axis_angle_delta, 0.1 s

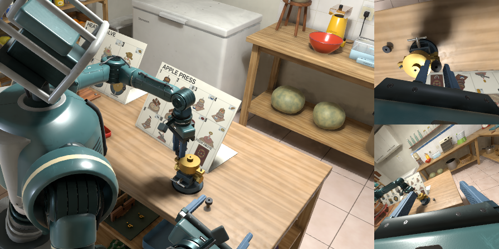R 328 -343 357, 81 56 -18, 50 -82 -28, 110. L 456 171 125, 0 0 -100, -13 99 0, 34. Base. Camera 3 -795 949, 37 75 -55, 92 -39 8

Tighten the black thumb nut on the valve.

left rotation: 0.00 0.00 1.00 27.0
base: 0.0 0.0 0.0
